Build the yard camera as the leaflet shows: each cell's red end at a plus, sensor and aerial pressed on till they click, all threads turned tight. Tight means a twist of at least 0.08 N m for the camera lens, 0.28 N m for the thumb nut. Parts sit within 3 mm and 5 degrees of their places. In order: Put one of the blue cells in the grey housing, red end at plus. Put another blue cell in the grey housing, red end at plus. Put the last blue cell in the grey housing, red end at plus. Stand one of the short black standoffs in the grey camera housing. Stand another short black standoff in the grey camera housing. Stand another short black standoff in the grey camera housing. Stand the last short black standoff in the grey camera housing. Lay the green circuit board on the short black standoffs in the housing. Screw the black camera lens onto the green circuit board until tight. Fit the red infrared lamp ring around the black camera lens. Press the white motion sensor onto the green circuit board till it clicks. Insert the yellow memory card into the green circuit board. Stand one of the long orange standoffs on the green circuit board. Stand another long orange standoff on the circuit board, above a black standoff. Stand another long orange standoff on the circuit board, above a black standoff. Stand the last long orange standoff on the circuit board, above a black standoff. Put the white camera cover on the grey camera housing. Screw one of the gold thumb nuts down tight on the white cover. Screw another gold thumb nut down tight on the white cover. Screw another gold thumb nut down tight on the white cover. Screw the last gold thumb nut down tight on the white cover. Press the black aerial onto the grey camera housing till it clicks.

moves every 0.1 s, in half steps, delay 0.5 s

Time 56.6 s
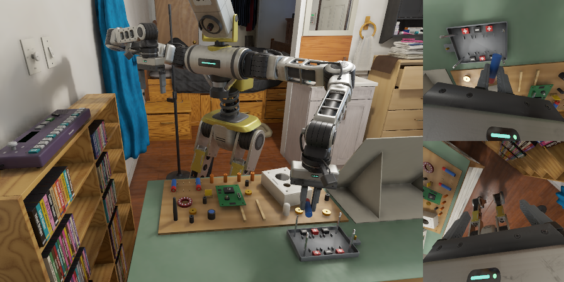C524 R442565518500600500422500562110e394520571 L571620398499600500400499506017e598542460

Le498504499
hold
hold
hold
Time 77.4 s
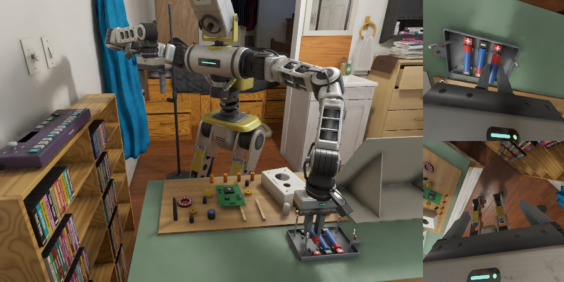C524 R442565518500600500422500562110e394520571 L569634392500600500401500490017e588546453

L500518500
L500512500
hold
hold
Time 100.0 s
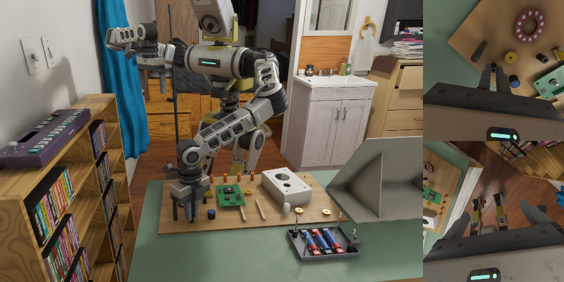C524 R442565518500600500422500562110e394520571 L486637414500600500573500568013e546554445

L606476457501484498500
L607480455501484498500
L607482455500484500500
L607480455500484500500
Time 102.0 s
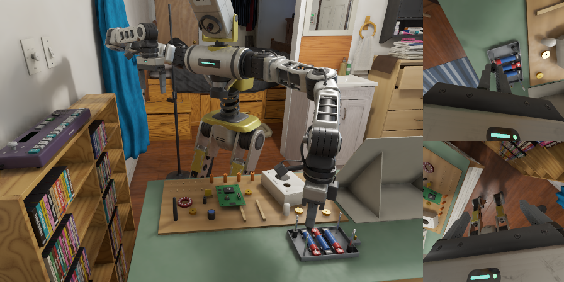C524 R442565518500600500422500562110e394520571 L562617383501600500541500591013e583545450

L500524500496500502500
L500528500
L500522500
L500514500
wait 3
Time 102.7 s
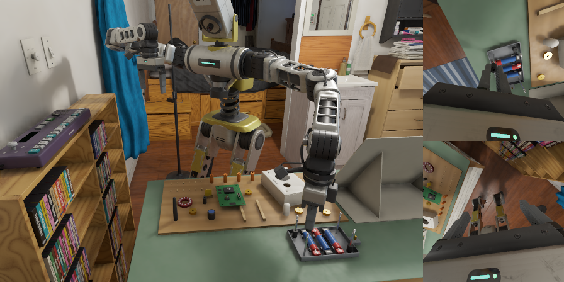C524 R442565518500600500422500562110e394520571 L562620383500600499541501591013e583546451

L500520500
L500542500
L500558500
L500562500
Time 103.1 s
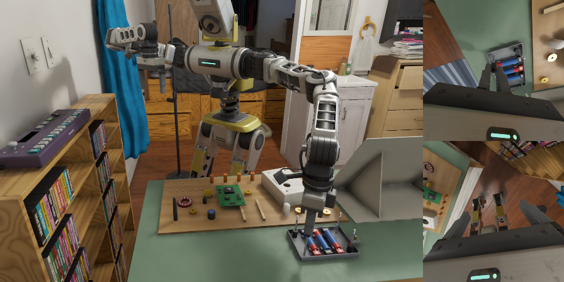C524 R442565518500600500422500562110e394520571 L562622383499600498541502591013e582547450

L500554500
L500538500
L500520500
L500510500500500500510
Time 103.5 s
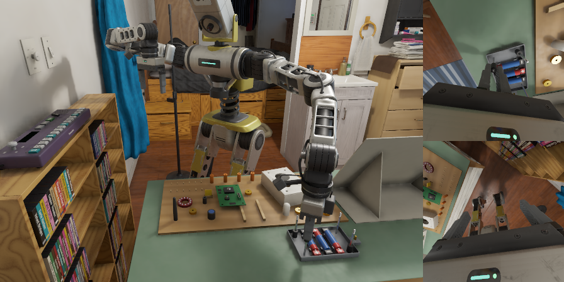C524 R442565518500600500422500562110e394520571 L562630383500600499541501591013e580550450

L500504500500500500506
hold
hold
hold
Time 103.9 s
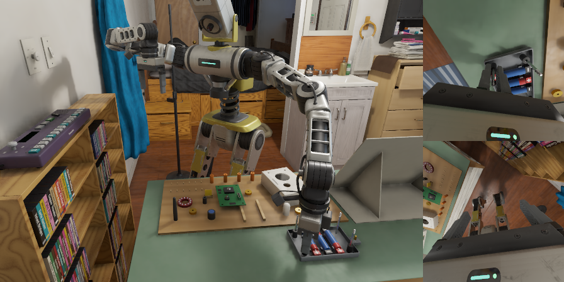C524 R442565518500600500422500562110e394520571 L562639383499600499541502591013e576555449

hold
L500484500
L500462500
L501434498
L497414501500498500500
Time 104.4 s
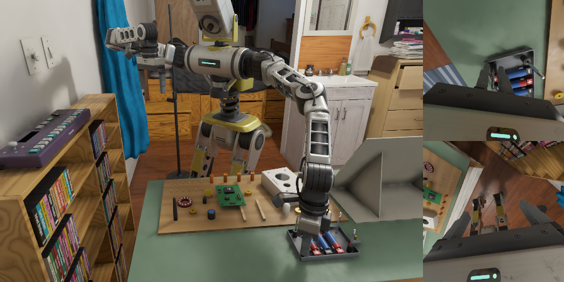C524 R442565518500600500422500562110e394520571 L562639383499600499541502591019e576555449

L480410516501490498500
L459424533501480498503
L435460553499468497500
L418494568499458497500e516486508
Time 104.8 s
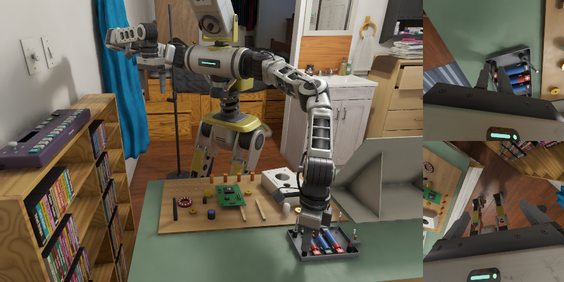C524 R442565518500600500422500562110e394520571 L562631383500600498541502591019e579551450

L407512578502452497500e498492499
L404516579502450497503e487498494
L403520580501450498500e477502488
L405520581501450498500
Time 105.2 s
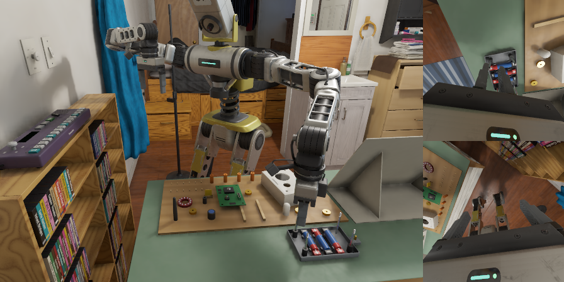C524 R442565518500600500422500562110e394520571 L554616390501600498528502596022e587544453

L406518580502452497500
L404518579502452497503
L404518579502450497500
L406518580503450499500
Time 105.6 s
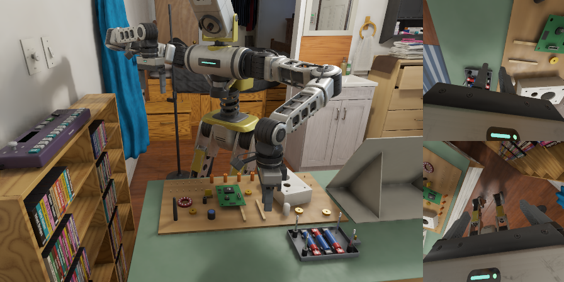C524 R442565518500600500422500562110e394520571 L534619407504600499493501600025e585543451

L411520576503454499500
L421524568502460497500e432512487
L444526547501472498500e448510493
L469524525502484501500e471512498
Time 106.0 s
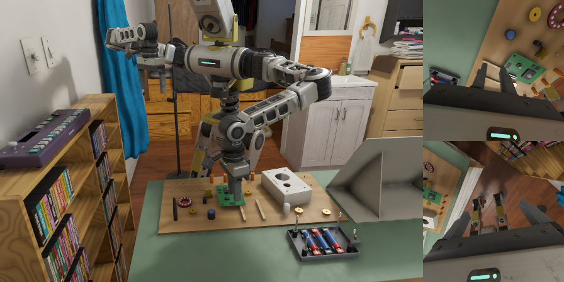C524 R442565518500600500422500562110e394520571 L513623423506600502458501591028e574545447

L489516510502492501500e488508500
hold
hold
hold
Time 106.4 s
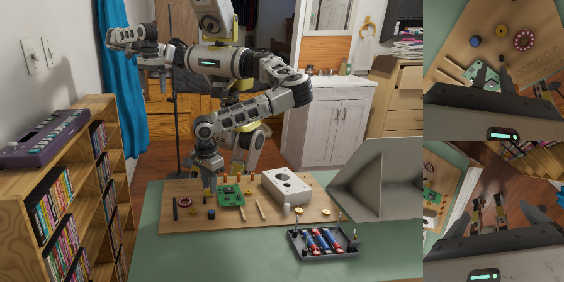C524 R442565518500600500422500562110e394520571 L497628437507600505434501575028e560548444

hold
L499508497
L499518497
L499526497
L501530498
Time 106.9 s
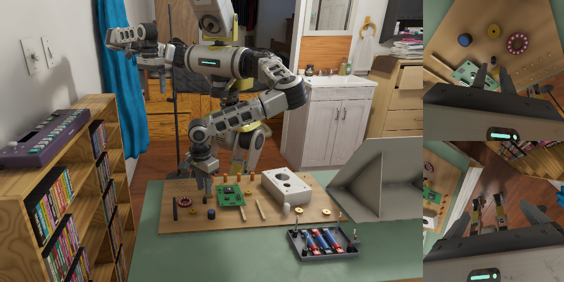C524 R442565518500600500422500562110e394520571 L495630439506600506432500573028e559549444

L500526500
L500518500
L500510500
L500506500
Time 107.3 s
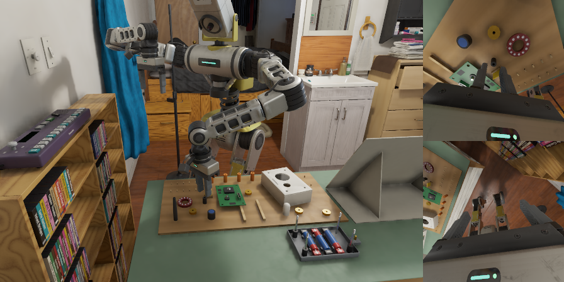C524 R442565518500600500422500562110e394520571 L495633438506600506432500573028e558551444

hold
hold
L500500500500500500481
hold
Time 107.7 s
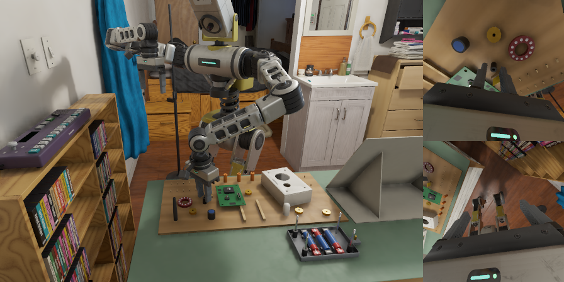C524 R442565518500600500422500562110e394520571 L495638438506600506432500573028e557553444

hold
hold
hold
L500500500500500500497
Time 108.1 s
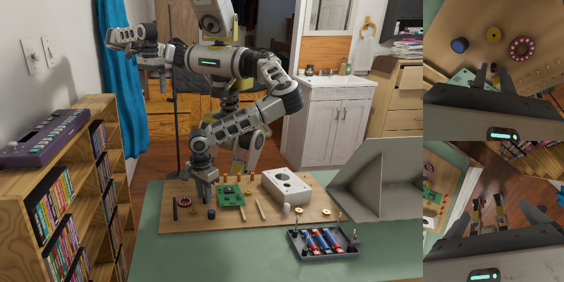C524 R442565518500600500422500562110e394520571 L495638438506600506432500573022e557553444

L500500500500500500505
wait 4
L500482500
L506464499
L530448491
L558444480500502500500
L585452467500504500500
L604468460
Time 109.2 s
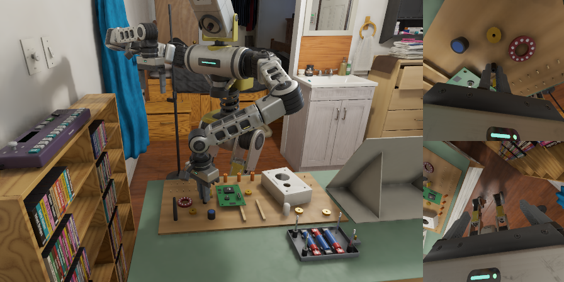C524 R442565518500600500422500562110e394520571 L495637438506600506432500573012e557553444

L614480459501504498500
L615484458500504500500
L615484458500504500500
L615484458500504500500
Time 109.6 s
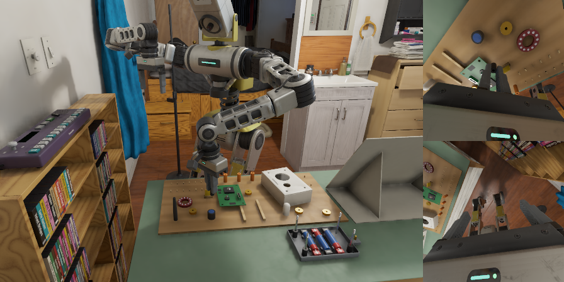C524 R442565518500600500422500562110e394520571 L507626434506600505433500574012e570547446

L615484458501504498500
L615484458501504498500
L616484456498506499500
L616484456
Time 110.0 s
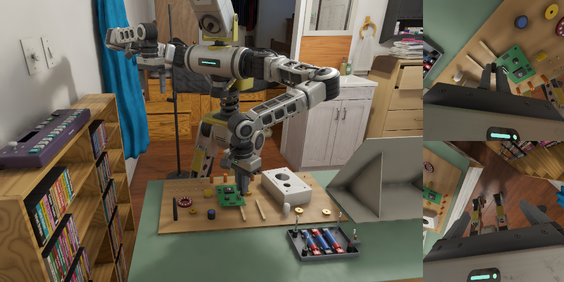C524 R442565518500600500422500562110e394520571 L531622425506600506435500576012e589544454

L617484459500504500500
L614484459501504498500
L610488459499504497500
L598494463498504499500
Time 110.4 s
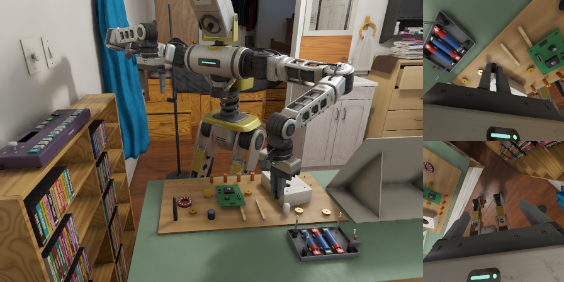C524 R442565518500600500422500562110e394520571 L556618416506600505438500578012e601543463

L569504473
L541512484500502500500
L516512494
hold
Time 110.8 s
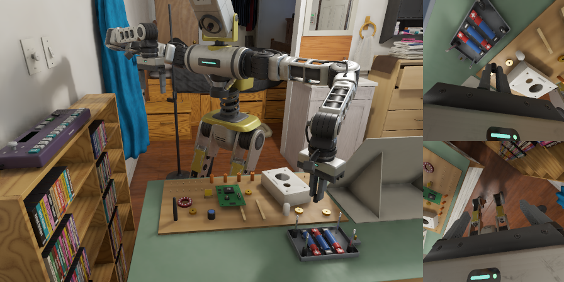C524 R442565518500600500422500562110e394520571 L581615407507600506440500580012e606542468

L500500500
hold
hold
hold
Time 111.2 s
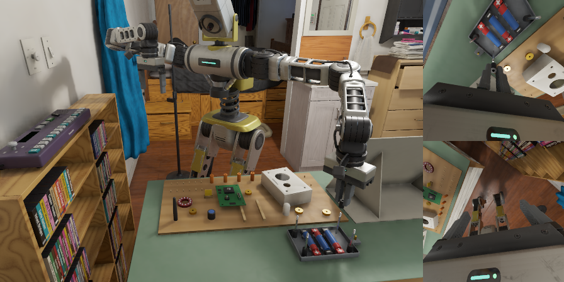C524 R442565518500600500422500562110e394520571 L591616403506600505441499581012e606542468

hold
L500512500
L500524500
L500528500
L500524500498500499500
hold
L500504500
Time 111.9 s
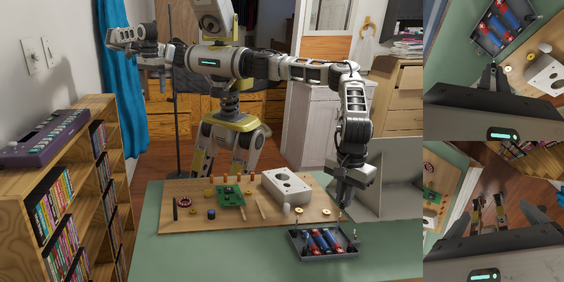C524 R442565518500600500422500562110e394520571 L591617403507600505441500581012e606542467

hold
hold
L500520500
L500542500
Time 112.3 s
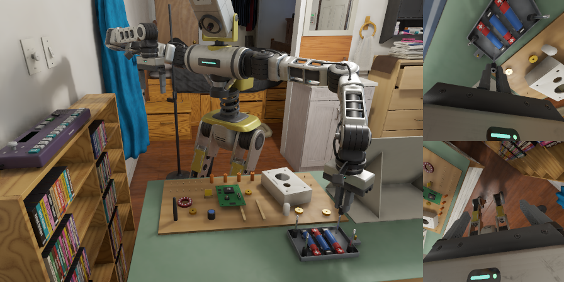C524 R442565518500600500422500562110e394520571 L592622403507600505441500581012e605543467

L500560500
L500562500
L500552500
L501538498
L500522500
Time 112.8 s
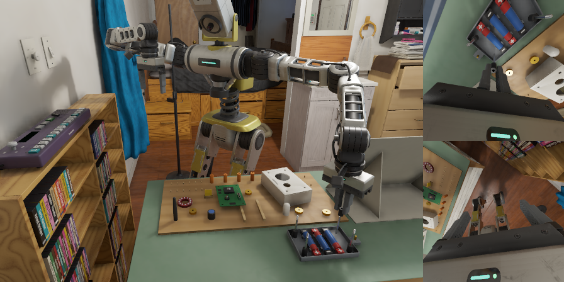C524 R442565518500600500422500562110e394520571 L591625403507600505441500581012e604544465

L500510500500500500510
L500502500500500500507
hold
hold
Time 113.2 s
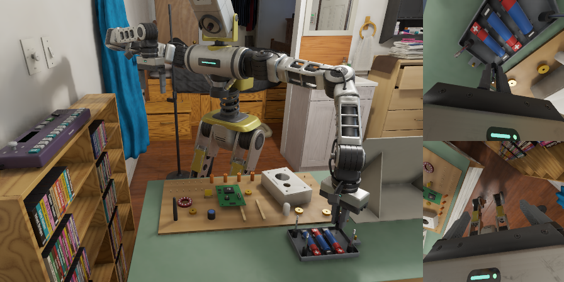C524 R442565518500600500422500562110e394520571 L591637403507600505441500581012e600547462

L500500500
hold
hold
L500482500
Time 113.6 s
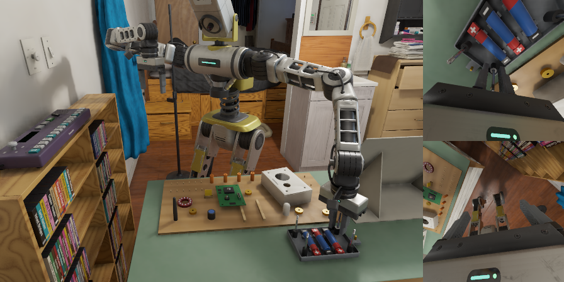C524 R442565518500600500422500562110e394520571 L591639403507600505441500581019e599547462

L500460500
L500428500
L496406502
L482402512500504500500
L462418526500508500507
L433456545497514501500
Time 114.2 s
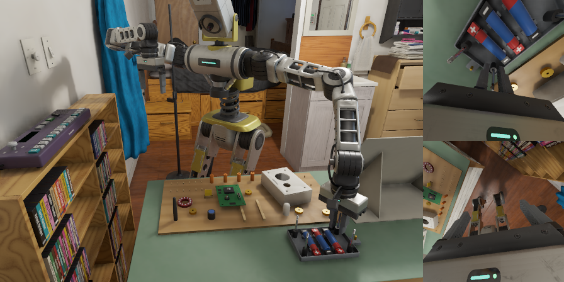C524 R442565518500600500422500562110e394520571 L592636403507600505441500581019e601546463

L408494562497520501505
L395516571497522501500
L391524573496522502505
L391526573496522502500
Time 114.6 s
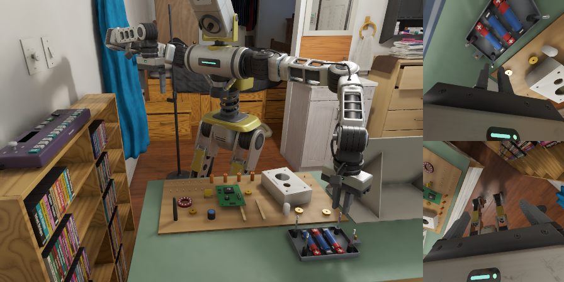C524 R442565518500600500422500562110e394520571 L589618405507600504443501582024e608542469

L391524573496522502505
L391524573496522502500
L391524573495522504505
L392524571495522504500e449516450
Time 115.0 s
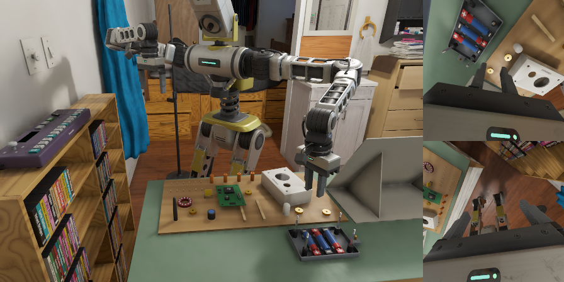C524 R442565518500600500422500562110e394520571 L569616418507600500455503589036e609541471

L394524569496520502505
L398526565496520502500
L409532563498518503500
L436530544498514503500
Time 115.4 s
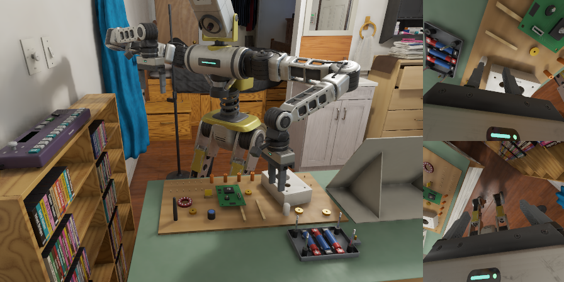C524 R442565518500600500422500562110e394520571 L546621433506600495470506595046e603544465

L462526526499508502500
L484516511
hold
hold
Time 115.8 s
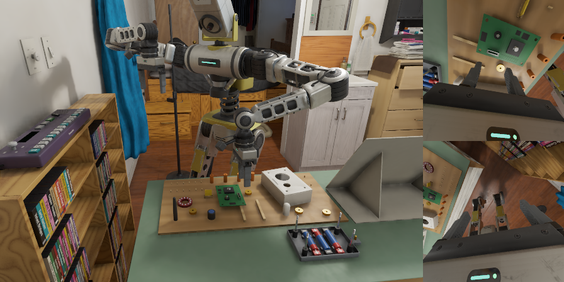C524 R442565518500600500422500562110e394520571 L523627448503600491485509598051e588549454

hold
hold
L501508498502500501500
L499518497
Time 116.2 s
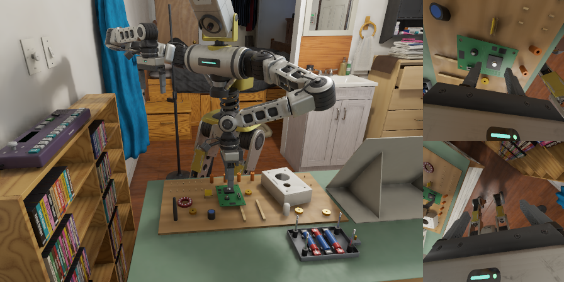C524 R442565518500600500422500562110e394520571 L516632453502599490490510599051e582552451

L499528497
L500530500e491506496
L500526500e491504496
L500518500
L500512500
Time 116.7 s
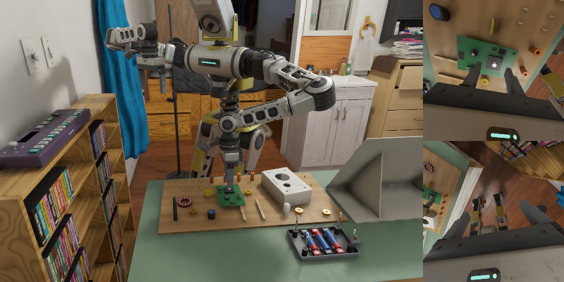C524 R442565518500600500422500562110e394520571 L516633453501600491490509599051e583552451

hold
hold
L500500500500500500475
hold
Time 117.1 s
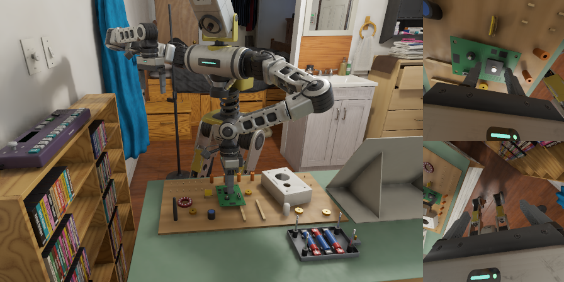C524 R442565518500600500422500562110e394520571 L516638453501600491490509599051e581554451

hold
L500500500
hold
hold
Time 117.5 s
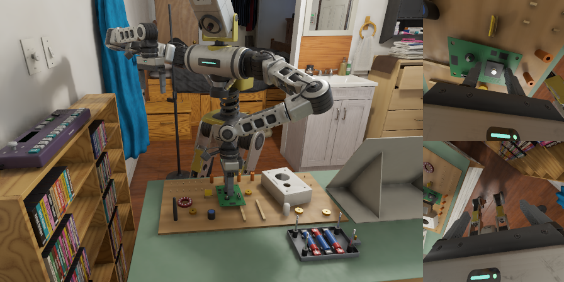C524 R442565518500600500422500562110e394520571 L516640453501600491490509599051e580554451

L500484500
L504464498502504501500
L523446479502516501500
L547440457502532501500
L570452436503548499500
L584468425503558499500
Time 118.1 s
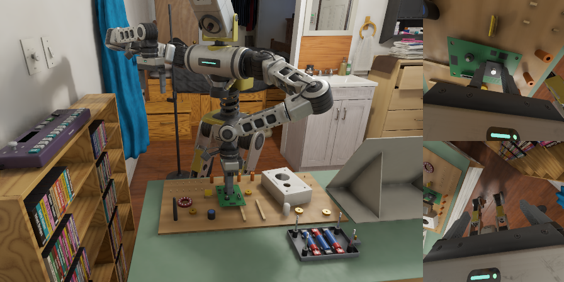C524 R442565518500600500422500562110e394520571 L516640453501600491490509599035e580554451

L591478418503562499500
L592480416502564497500
L592480416502564497500
L592480416502566497500
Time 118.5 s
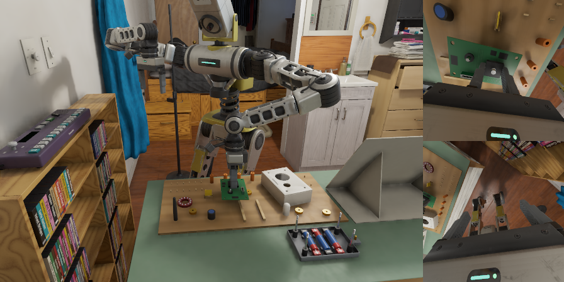C524 R442565518500600500422500562110e394520571 L523628446499600492506508599035e593547457

L595482416502566497500
L595482416502566497500
L595482416500564496500
L594482417500564496500
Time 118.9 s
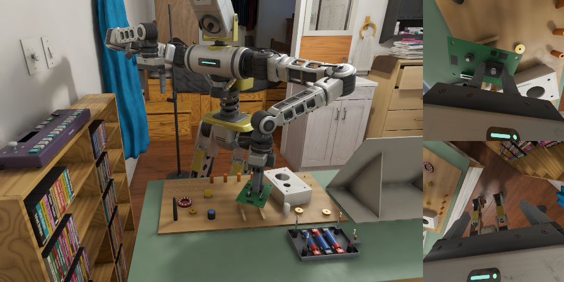C524 R442565518500600500422500562110e394520571 L542623429497600496550505587035e604543465

L589488421500562496500
L579496429500556496500
L552512453499538497500
L524524477498520499500
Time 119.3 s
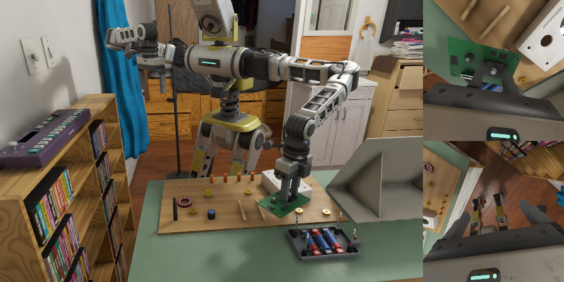C524 R442565518500600500422500562110e394520571 L563619411497600499584503554035e605543467

L507518493
L501506498
hold
hold
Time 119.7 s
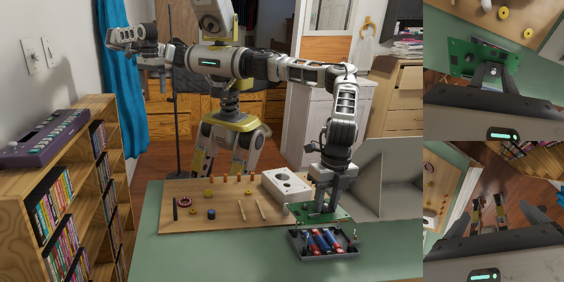C524 R442565518500600500422500562110e394520571 L581617395499600501599501516035e600544462

hold
hold
hold
L499508502
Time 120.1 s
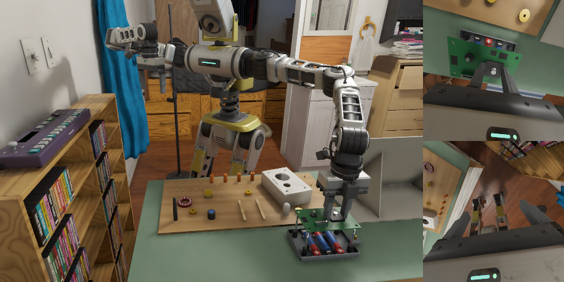C524 R442565518500600500422500562110e394520571 L583620394500600500599500510035e599545461

L499516502
L500522500
L500522500
L500514500
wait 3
